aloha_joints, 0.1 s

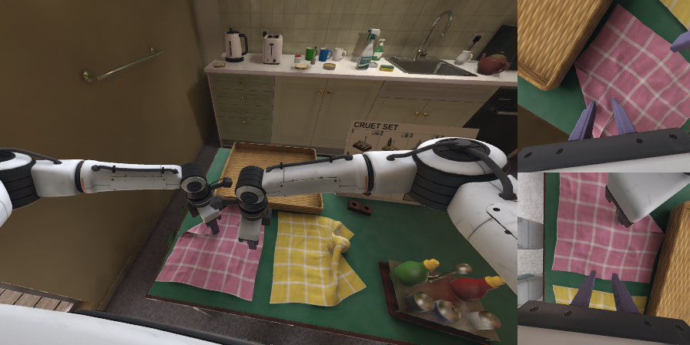R joints 86 0 -108 90 85 -72 1, 372 64 66, 0 0 -100, 100 0 0, 38. L joints 75 48 -104 104 73 -69 16, 416 224 14, 0 0 -100, -71 -71 0, 37. Torso joints 383. Base. Head 9 46. Camera 149 13 594, 69 11 -72, 16 -99 0
[1.307, 0.835, -1.807, 1.820, 1.276, -1.203, 0.278, 0.29, 1.495, 0.002, -1.882, 1.572, 1.489, -1.257, 0.024, 0.29, 0.383, 0.000, 0.000, 0.000, 0.161, 0.798]

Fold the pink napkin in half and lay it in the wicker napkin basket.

[1.303, 0.828, -1.807, 1.812, 1.273, -1.200, 0.279, 0.25, 1.495, 0.002, -1.881, 1.572, 1.490, -1.257, 0.024, 0.29, 0.383, 0.000, 0.000, 0.000, 0.162, 0.798]
